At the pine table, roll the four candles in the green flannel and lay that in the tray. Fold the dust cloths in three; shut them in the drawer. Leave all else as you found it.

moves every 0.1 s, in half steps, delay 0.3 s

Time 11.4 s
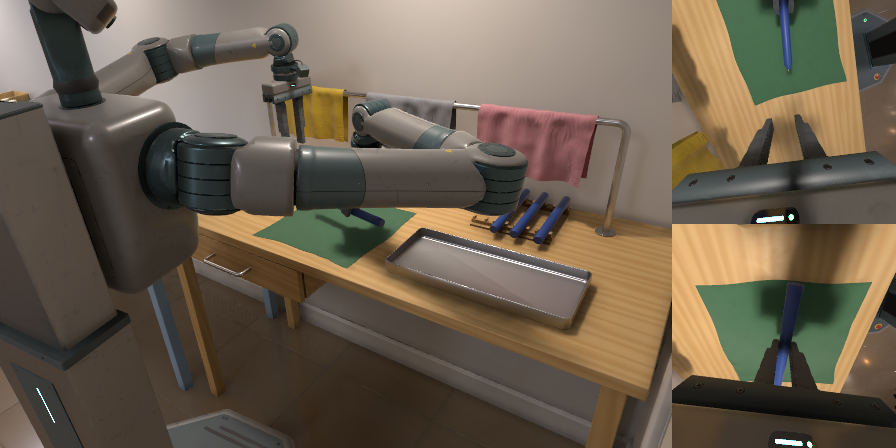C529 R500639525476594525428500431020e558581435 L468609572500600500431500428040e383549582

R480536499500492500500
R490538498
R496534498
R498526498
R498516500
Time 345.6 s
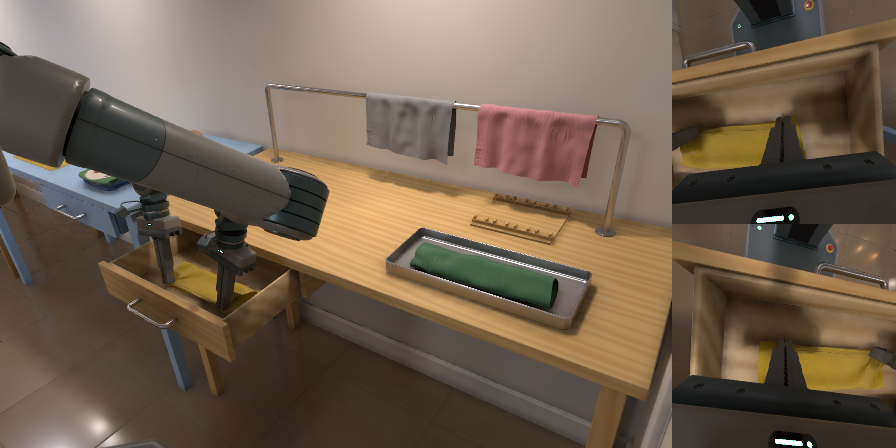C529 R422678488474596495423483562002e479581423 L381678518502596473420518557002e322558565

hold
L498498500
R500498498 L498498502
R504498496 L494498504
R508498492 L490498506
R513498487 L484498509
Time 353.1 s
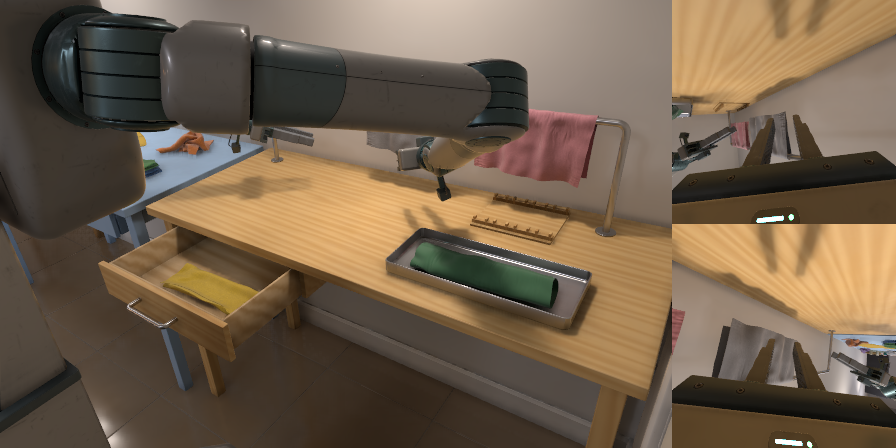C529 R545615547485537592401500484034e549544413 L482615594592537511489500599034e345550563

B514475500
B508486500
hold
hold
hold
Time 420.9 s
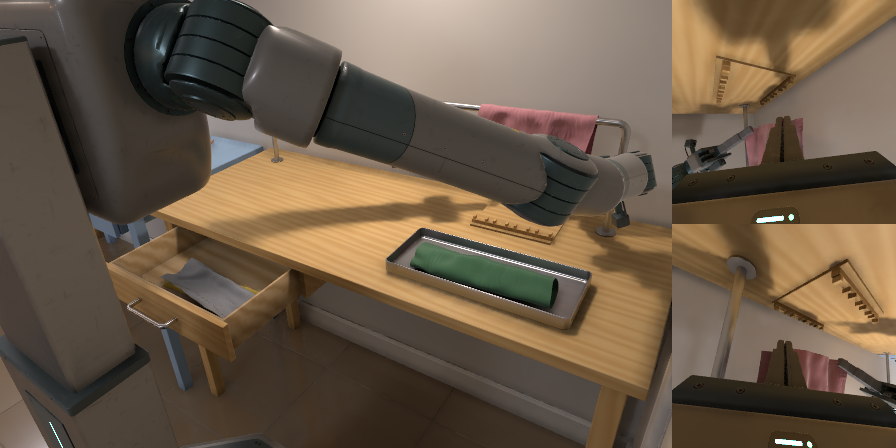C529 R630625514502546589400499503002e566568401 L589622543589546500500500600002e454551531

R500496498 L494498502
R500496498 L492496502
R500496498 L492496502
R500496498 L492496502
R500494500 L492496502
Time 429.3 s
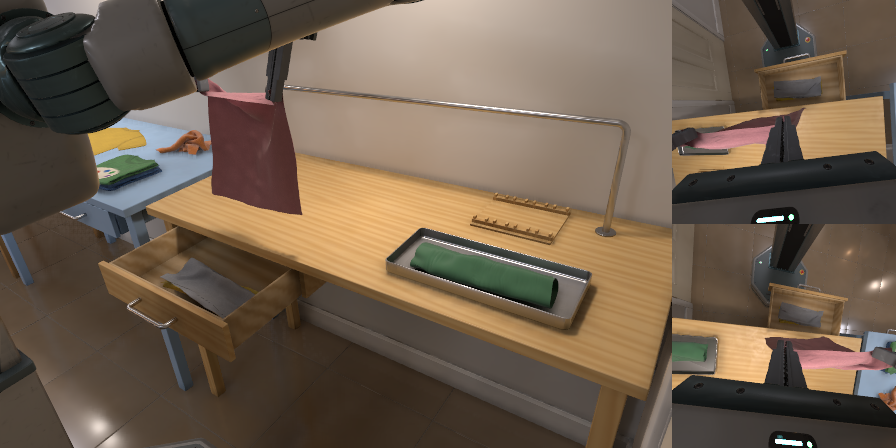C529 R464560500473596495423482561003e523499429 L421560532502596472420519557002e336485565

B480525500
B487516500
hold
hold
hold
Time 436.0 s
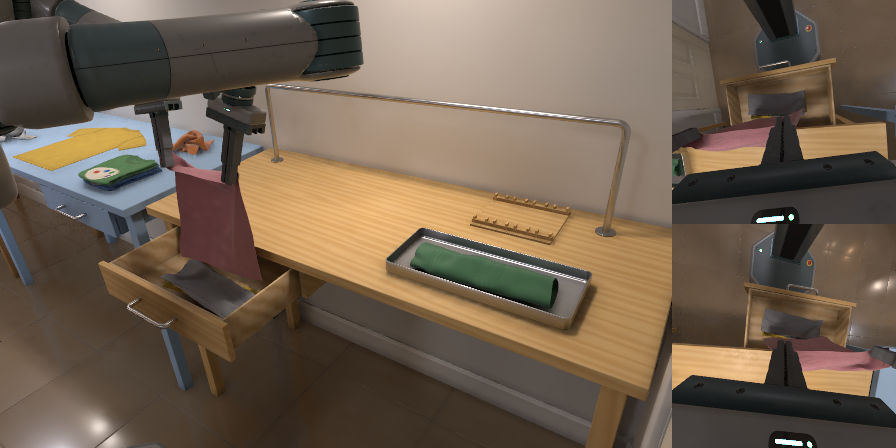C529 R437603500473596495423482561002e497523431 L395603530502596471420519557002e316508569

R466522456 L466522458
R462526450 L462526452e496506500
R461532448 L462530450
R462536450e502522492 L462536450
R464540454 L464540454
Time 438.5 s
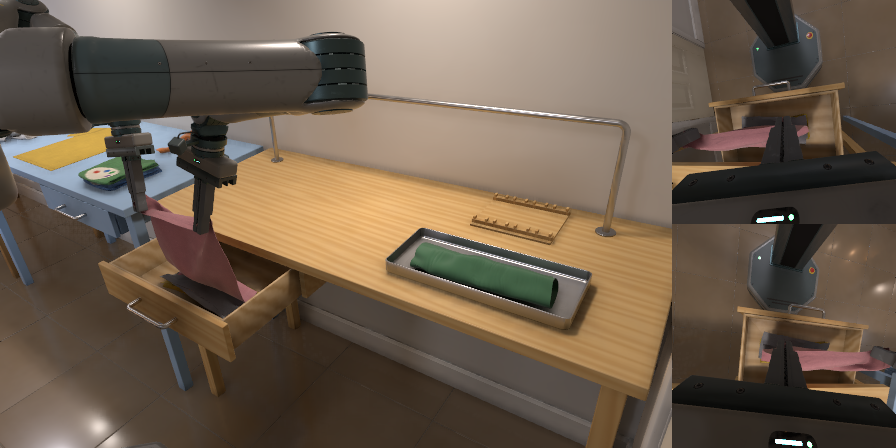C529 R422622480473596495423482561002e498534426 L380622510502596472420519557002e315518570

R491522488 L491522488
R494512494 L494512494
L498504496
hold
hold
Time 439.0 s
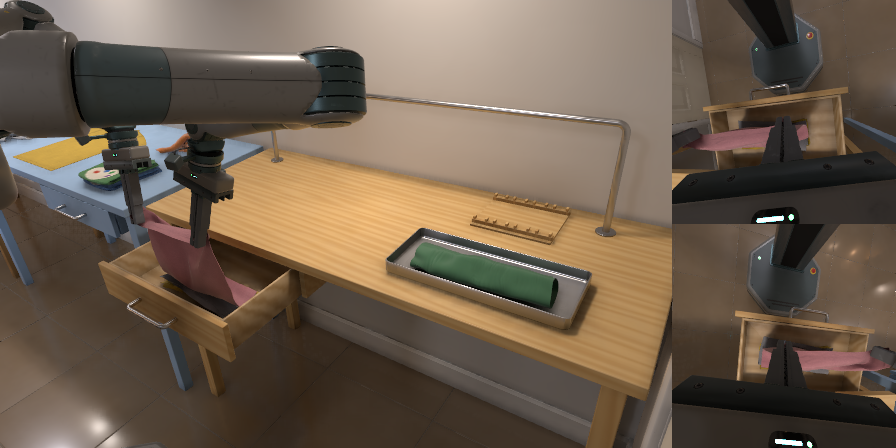C529 R420628478473596495423482561002e497538425 L378628508502596472420519557002e316522570

hold
hold
hold
hold
hold
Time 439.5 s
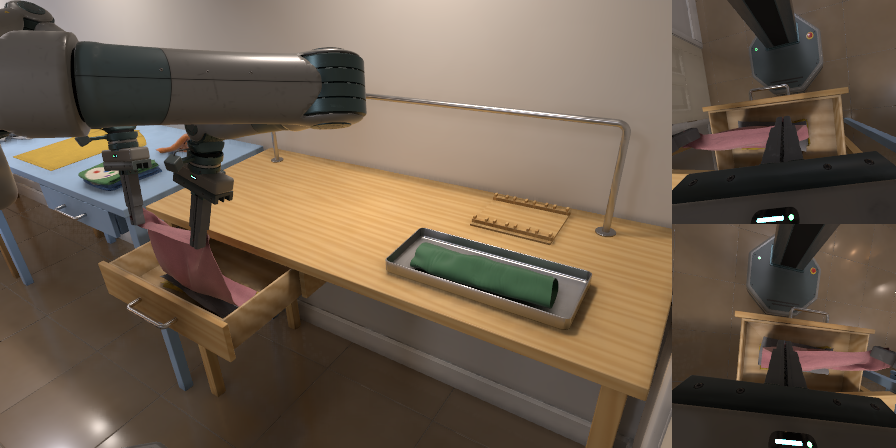C529 R420628478473596495423482561002e497539425 L377628508502596472420519557002e316522570

hold
R496504494 L492510490
R492510490 L487522483
R489514486 L483530477
R489516486 L483532477
R492512490 L487522483
L491514488
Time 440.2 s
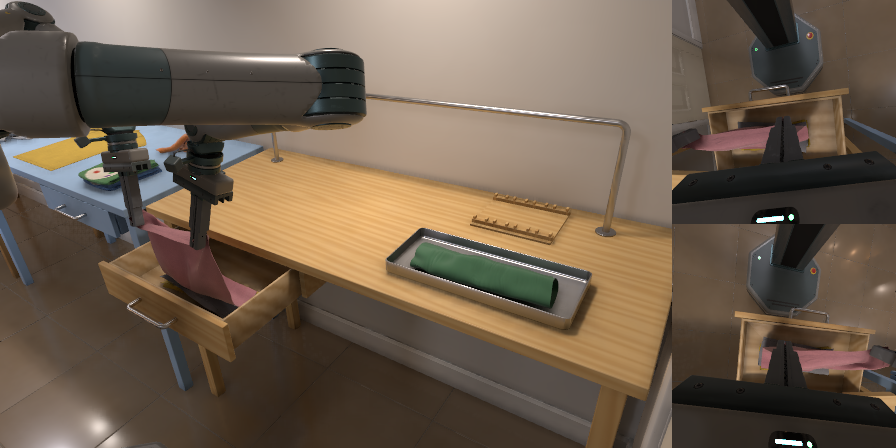C529 R420629477473596495423482561002e497539425 L377629507502596472420519557002e316523570

hold
L496502496
hold
hold
hold
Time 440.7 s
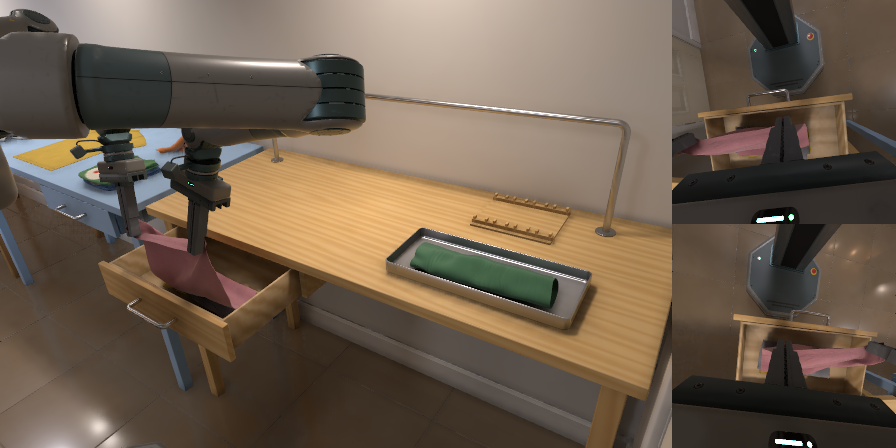C529 R419631476473596495423482561002e497541425 L375634504502596472420519557002e317527570

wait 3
R504512506 L506510508
R511524516 L513522517
R519538525e493512512 L521534527
R524544533 L526542533
R526546537 L530544537
R526548539 L532548539
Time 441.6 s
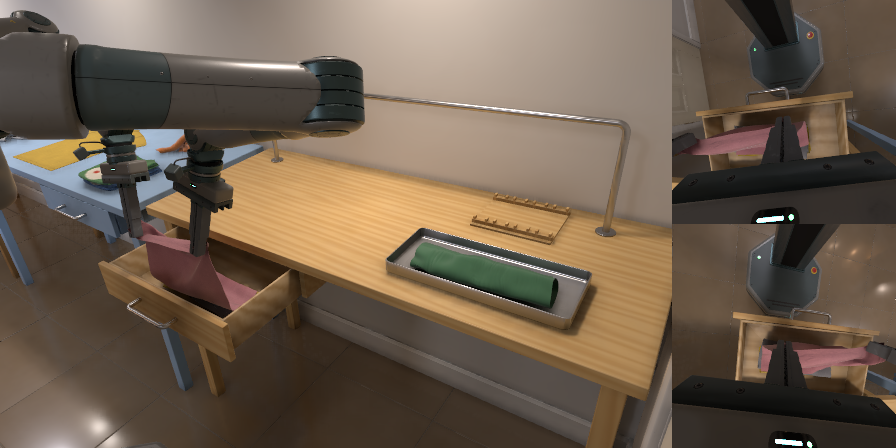C529 R420633477473596495423482561002e497542425 L376636505502596471420519557002e317528570

R528550539 L532546539502500498500
R528552539 L532548539
R528550539 L532548541e522526493
R528548539 L532548541
R528546537 L530544537
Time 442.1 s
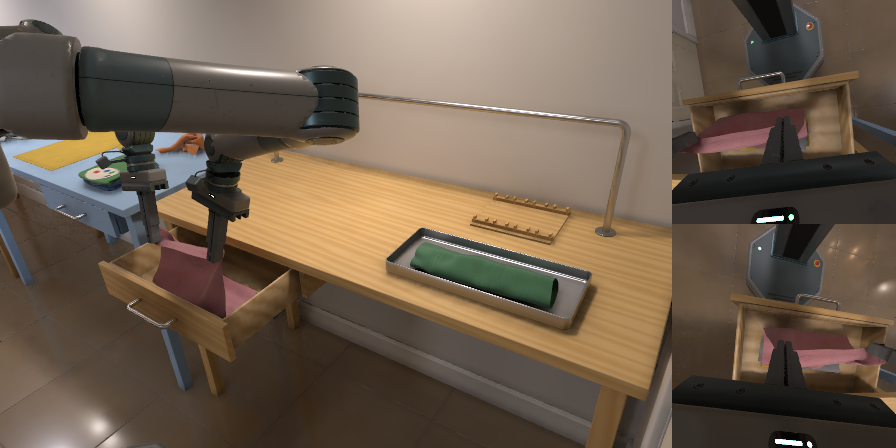C529 R425643485473596494423482561002e495545429 L382645513502596471420519557002e320533569

R524540533 L528538533
R515528521 L519524521
L508512510
hold
hold
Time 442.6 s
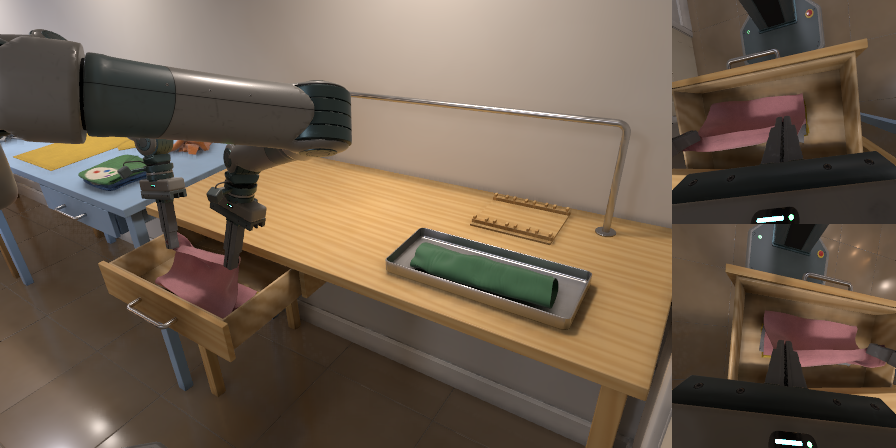C529 R431653493473596494423482561002e492551432 L389654521502596472420519558002e324538567

hold
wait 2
R500500498 L502500500
R502500498 L504500502
hold
hold
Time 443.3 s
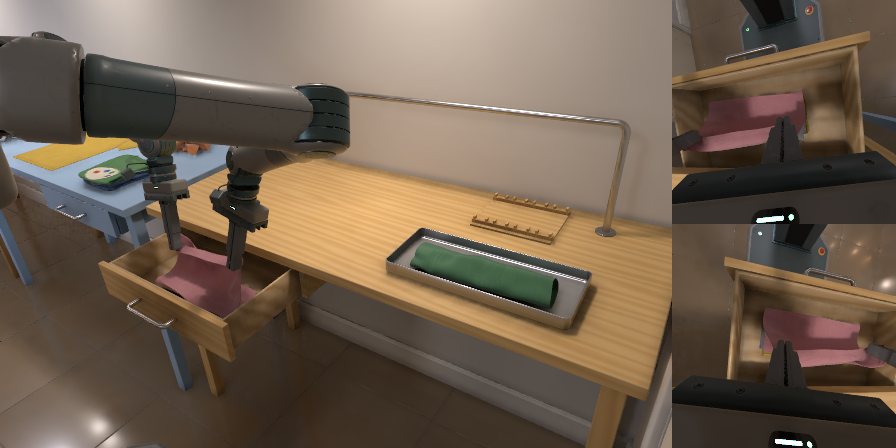C529 R432654494473596495423482561002e491552433 L390655522503596472421519558002e324540567

hold
hold
R498508496 L498508498
R496520492 L498518500
R491530484 L494526494
R487532479e494516500 L487528487
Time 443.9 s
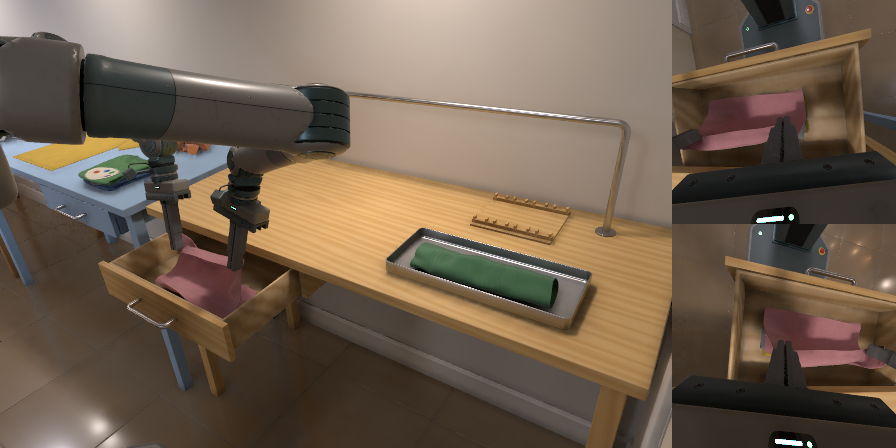C529 R432655494473596495423482561002e491552433 L390656523503596472420519558002e325540567

R483530471 L479528479
R478530469 L475528475
R476532465 L473528473
R476532465 L473528471
R476530463 L474528469e490532494
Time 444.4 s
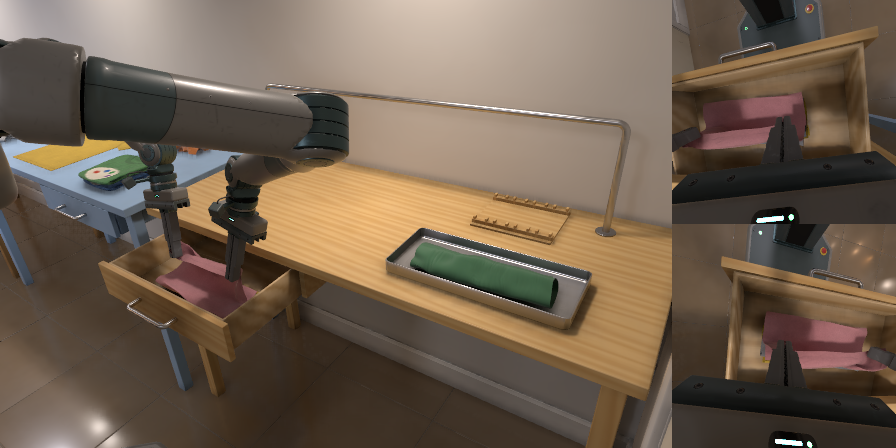C529 R430661490473596495423481561002e491555432 L388661521503596472421519558002e325543566

R476528463 L474526469e482542493
R476528465 L474524469e480542493
R478526469 L477520471
R485518479 L481514481
L490506490
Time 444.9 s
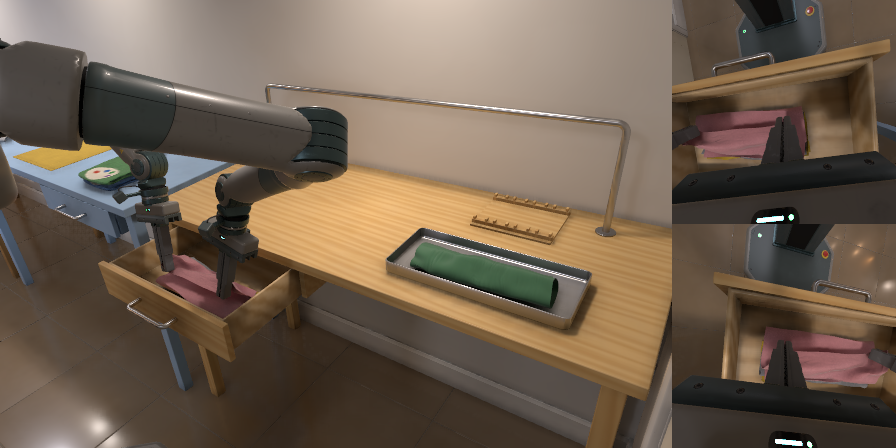C529 R425667483473596495423481561002e490560429 L383667515503596472421519558002e323549565

hold
hold
hold
hold
R500498494 L494500494
R498500490 L490500490
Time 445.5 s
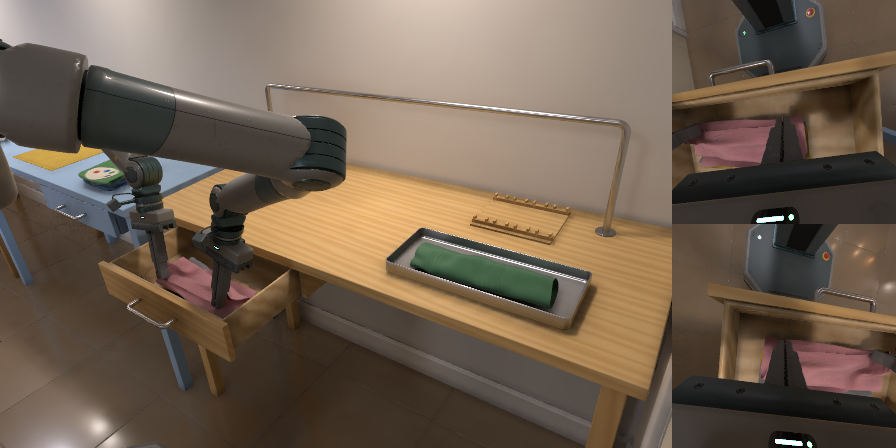C529 R423671480473596495423481561002e489563428 L381670511503596472421519558002e321553564

R495500486 L487502489
R493500488 L488500491
hold
hold
hold
hold
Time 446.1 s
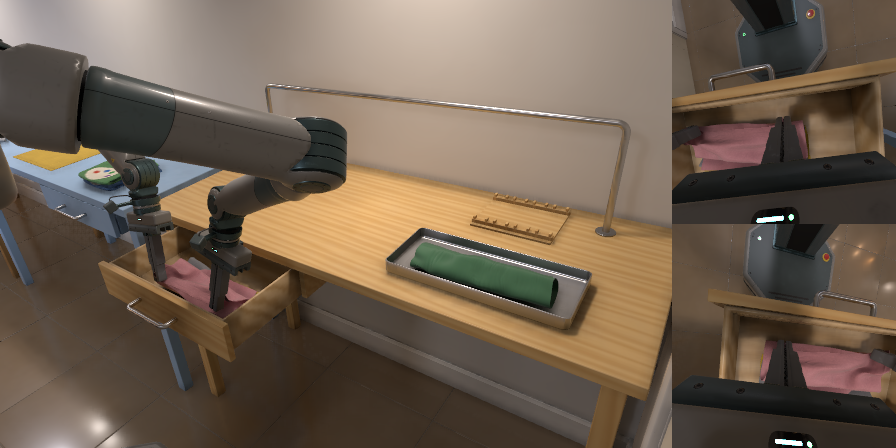C529 R422671478473596495423481561002e489563427 L380670510503596472421520558002e320554564

R502498498500500498524 L496498500500500502524
hold
hold
hold
L500498500
R500496498 L498496502
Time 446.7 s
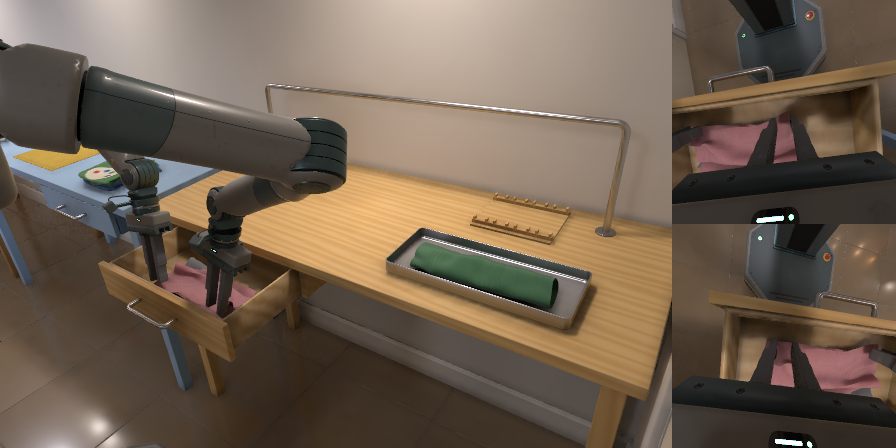C529 R422671478473596495423482561026e489563427 L379670510502596472421519558026e320554564

R504496496 L494496504
R508496492 L490496506
R511496487 L484496509
R513496485 L481496511
R517496481 L475498513
R521498479 L471498515
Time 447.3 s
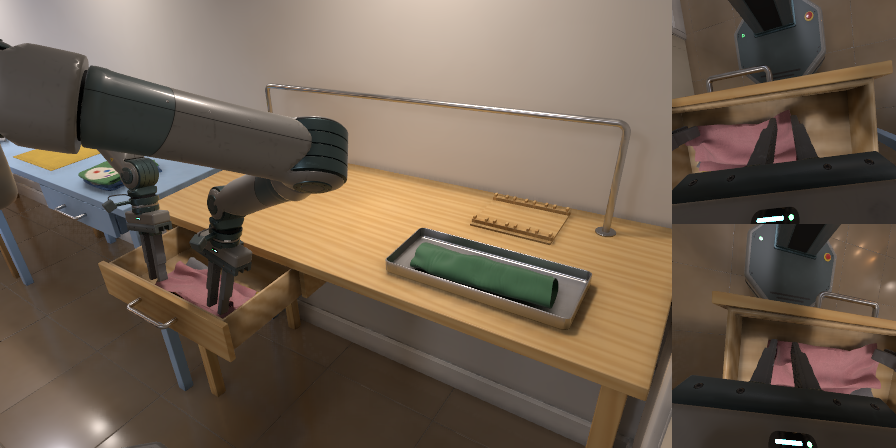C529 R423671477473596495423482561026e490563426 L378670511502596472420519558026e319554565

R523494479 L471496517
R521490481e511484483 L473490517
R519478483e513476485 L477478517
R516460489 L483460515
R512438493 L489438513
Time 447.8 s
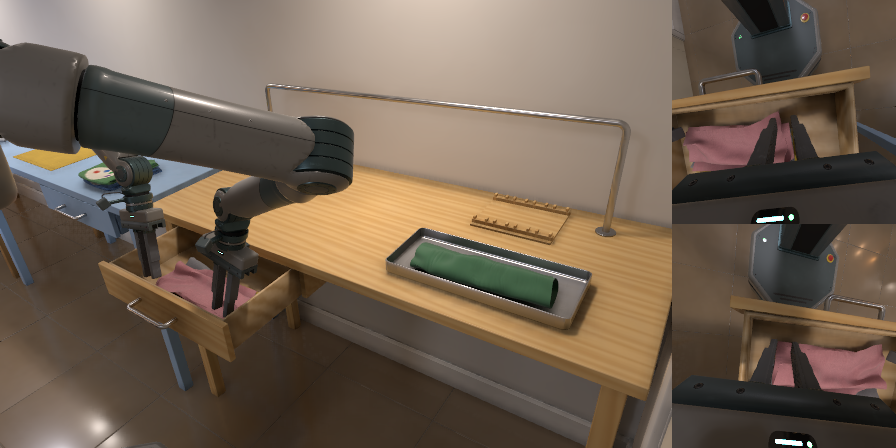C529 R427670474473596495423482561026e492562422 L373669514502596472420519558026e314552566

R508416498 L496416508e483438517
R506400502 L500400504
R502388502 L500388504
R502404502e518442495 L500404502500500500500
R500438500 L498438502
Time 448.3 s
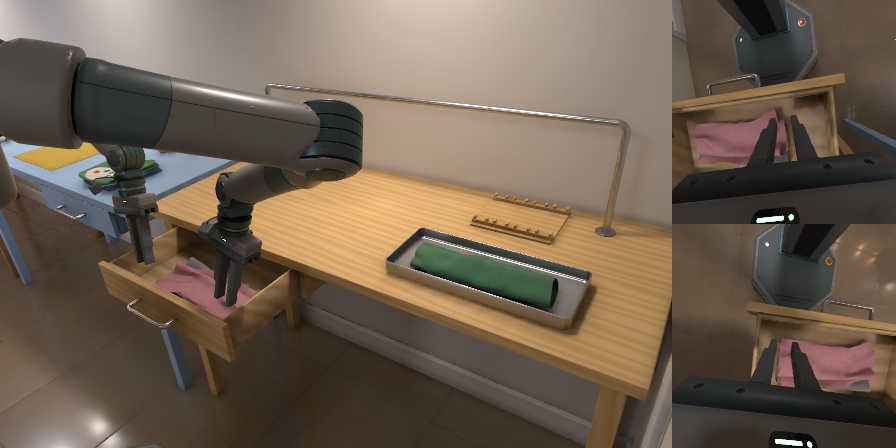C529 R430659472473596495423482561026e495555418 L371659517503596472420519558026e308545568

hold
hold
R498498498 L500498498
hold
L500498494
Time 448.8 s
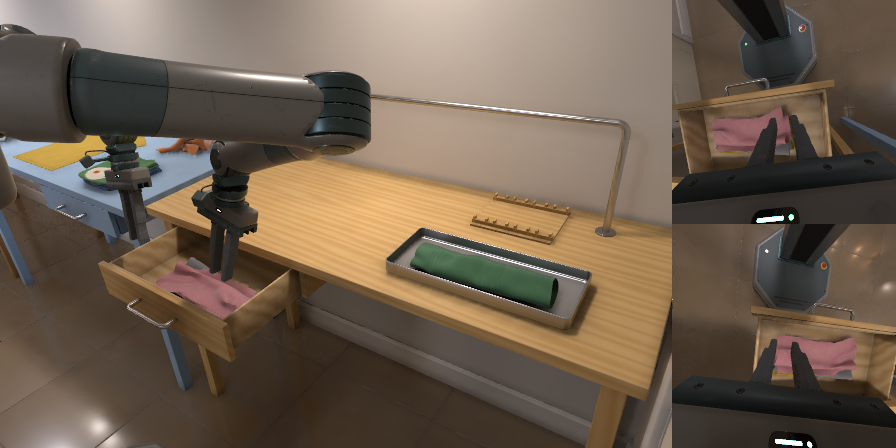C529 R430645473473596495423482561026e499545417 L370644518503596472420519557026e305534570

R502494496 L501498480504500500500
R506488492 L502498460508500500500
R511480485 L505496432512500499500
R513472479 L508494408516500497500
R515468477 L509492391518500497500
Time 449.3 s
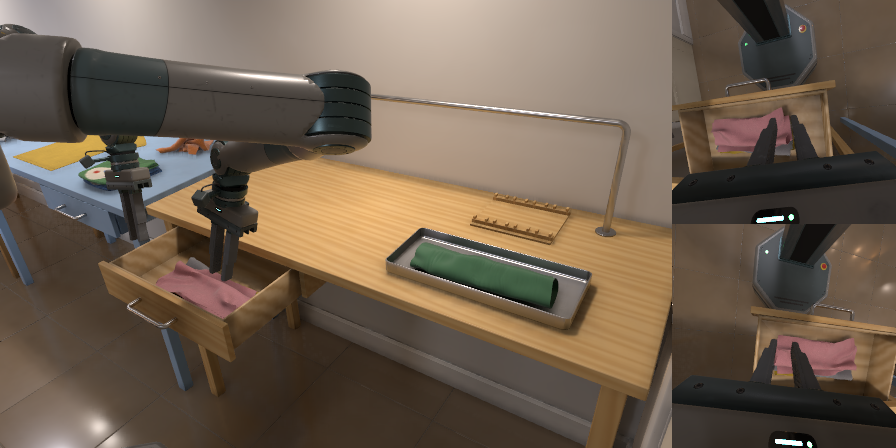C529 R431644472473596495423482561026e499545417 L371644516503596473420519558026e306534570

R517468475 L511494387520500497500
R517468475 L511496387520500497500e614554464
R519466475 L511500387520500497500e624560454
R521462473 L509508391520500497500
R521460469 L507518396518500497500
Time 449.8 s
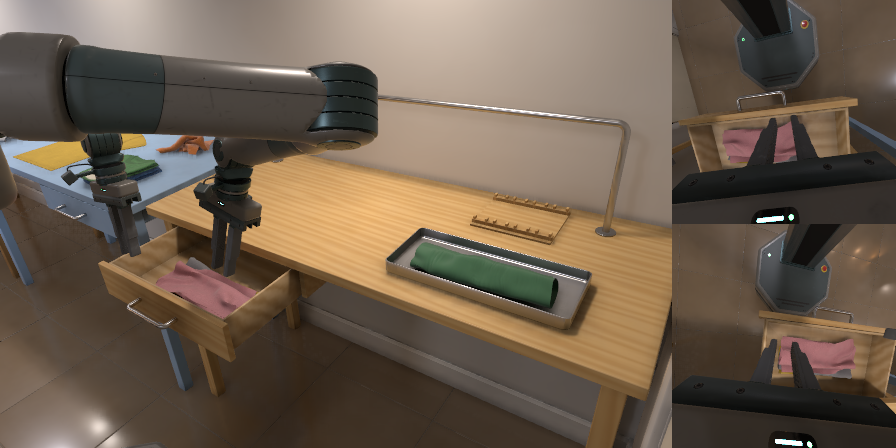C529 R434639468473596495423482561026e501541411 L373643497504599484421512560026e319540568

R522458465 L505532406518500497500
R524454463 L504546416516500497500
R526454465 L503562432514500499500
R524456465 L502574448510500500500
R523462471 L502582466
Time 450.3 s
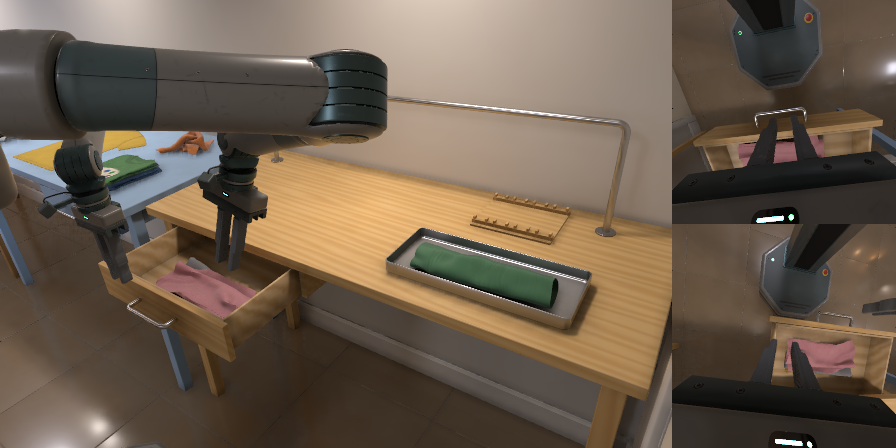C529 R439631462473596495423482561026e503536402 L375647475505600498421505561026e344555556

R519468475 L501586482
R515472479 L502586494502500498500
R513474479 L500584500
R511478483 L500572502
R509482486 L500556502
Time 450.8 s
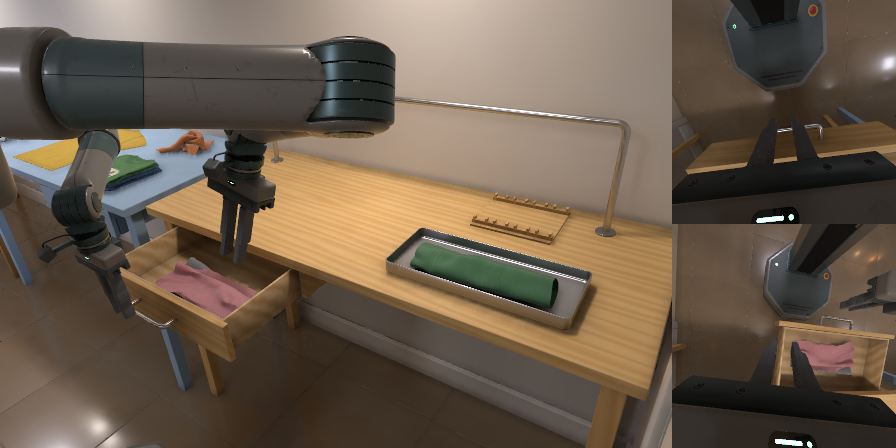C529 R444623456473596496423481561026e504531392 L376663466505600504421502561026e353572543

L500532500
hold
hold
hold
hold
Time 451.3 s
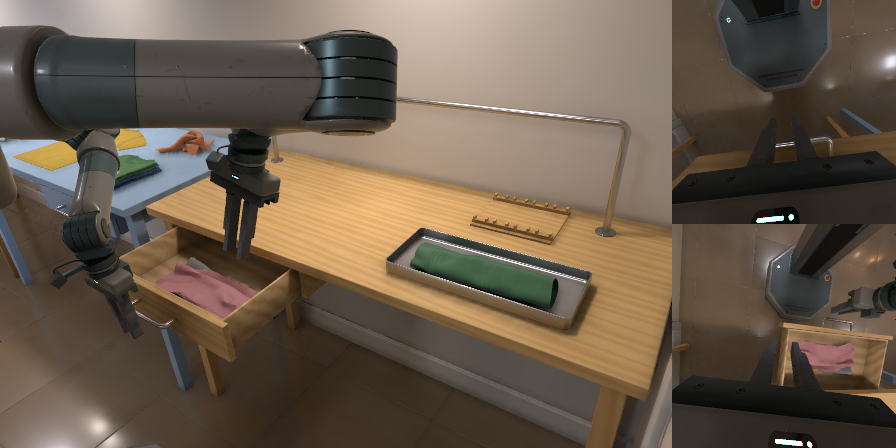C529 R447620453473596495423482561026e504529386 L377676467506600505421502561026e350579540

hold
L502500506e506488506
L509500514e506484510
Re500494506 L513498519
L513498519
L513498519
L513500519
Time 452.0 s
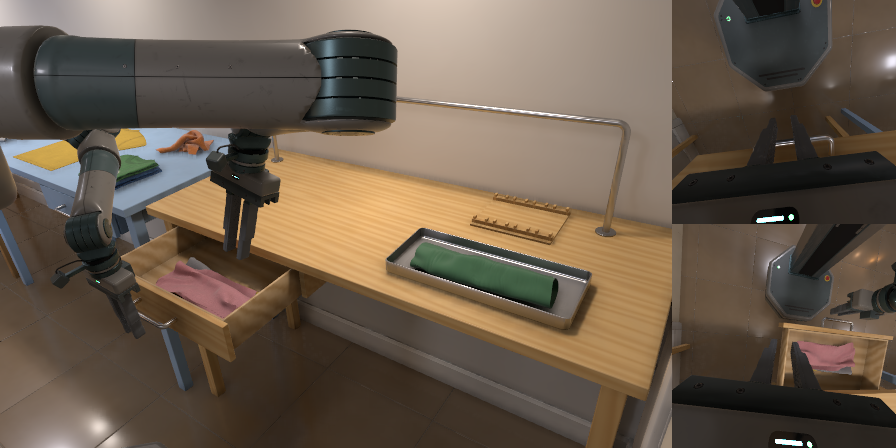C529 R447620453473596495423482561026e504529386 L378676468506600505421502561026e351578540

L515498521
L517498523
L526498535
L530498541
L534498544
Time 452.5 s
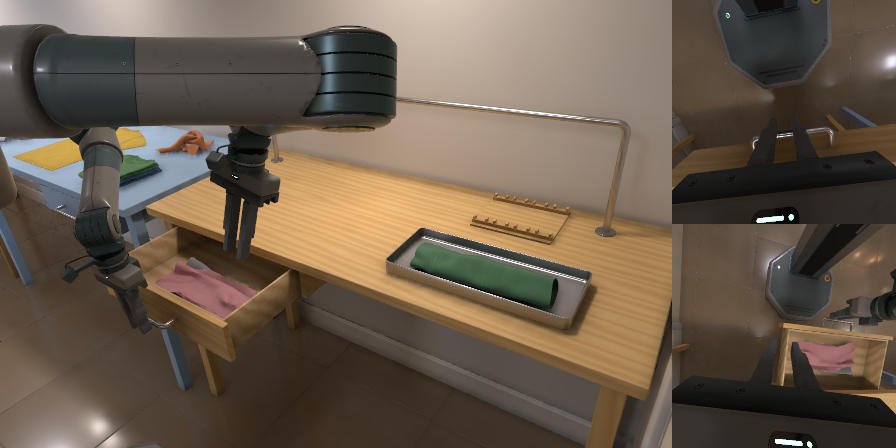C529 R446620453473596495423482561026e504528386 L380676471505600504421502561026e351576542

L536498546
L538498550502502498500
L541498552
L541498552
L540498550
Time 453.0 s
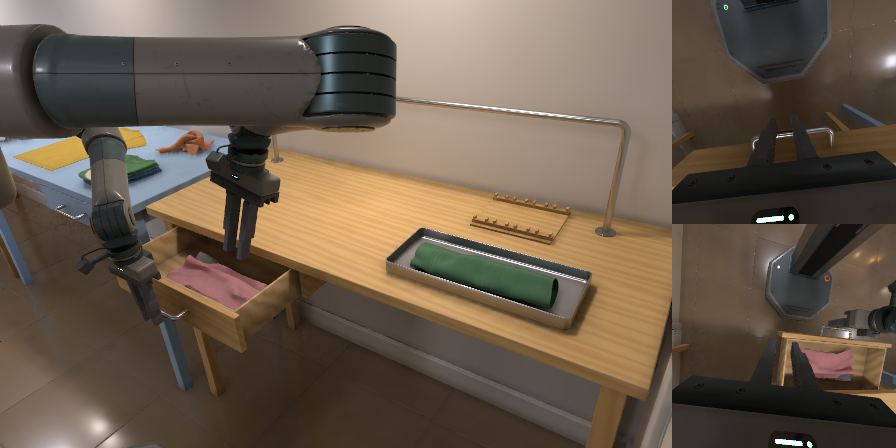C529 R446620453473596495423482561026e504528386 L385676478505600504421502561026e350572545

L538498548
L536498546
L534496542
L530496539
L521496527
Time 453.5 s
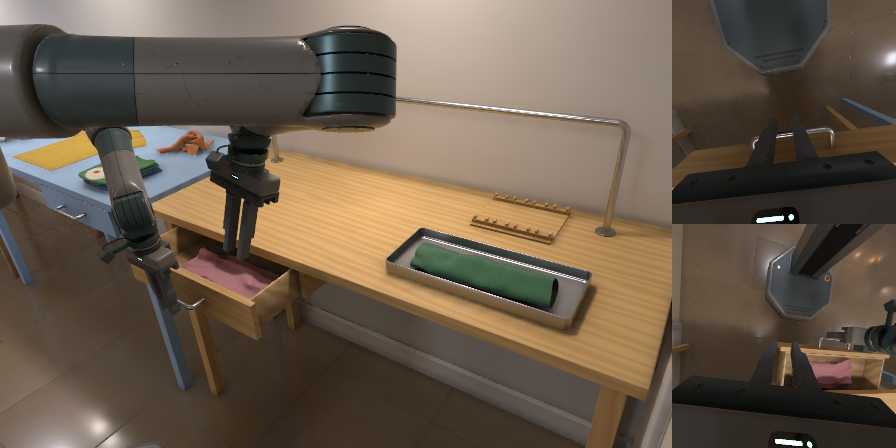C529 R446620453473596495423482561026e504528386 L392676487505600504421502561026e351567547

hold
hold
hold
L511496512
L517496519
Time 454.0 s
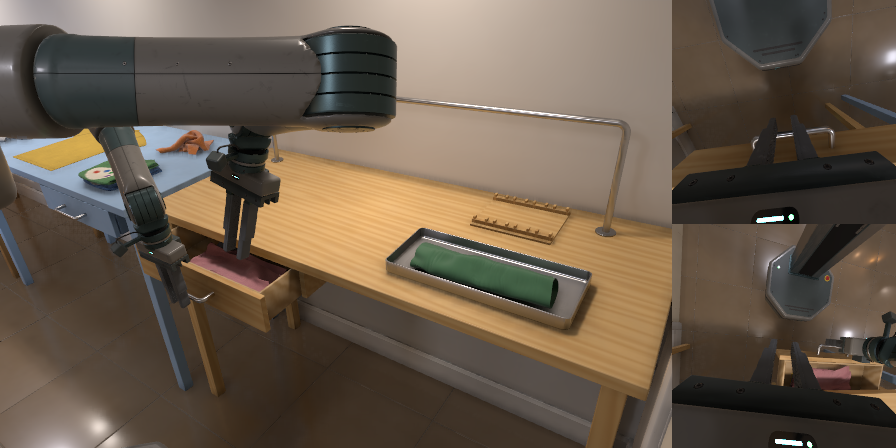C529 R447620453473596495423482561026e504528386 L396676493505600504421502561026e351564549

L523496529
L530496537
L534496542
L538496546
L538496548
L540496548e512478503
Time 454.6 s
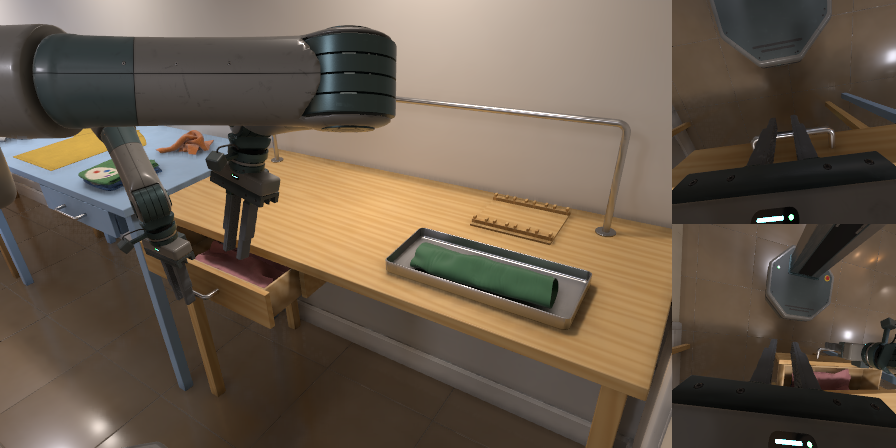C529 R446620453473596495423482561026e504528386 L399676496505600504421502561026e351563549

L540496548
L540496548
L538496548
L536496546
L534496542
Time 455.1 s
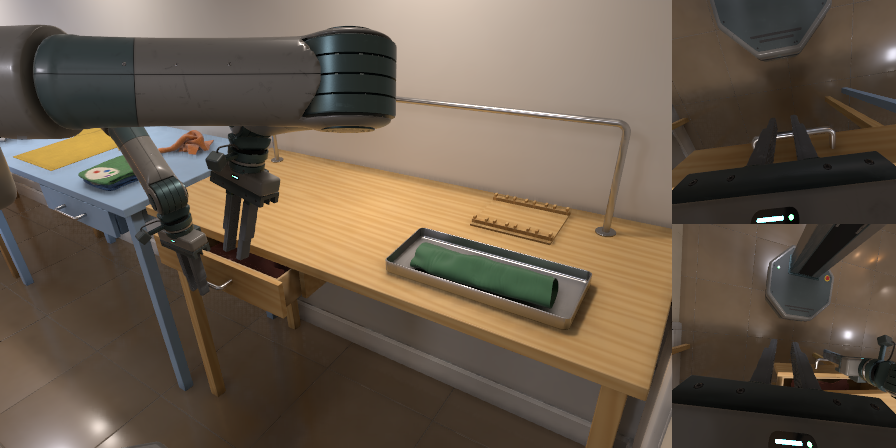C529 R446620453473596495423482561026e504528386 L406676505505600504421502561026e352560550

L530494539
L528494533
L523494529
L521494525
L519494523
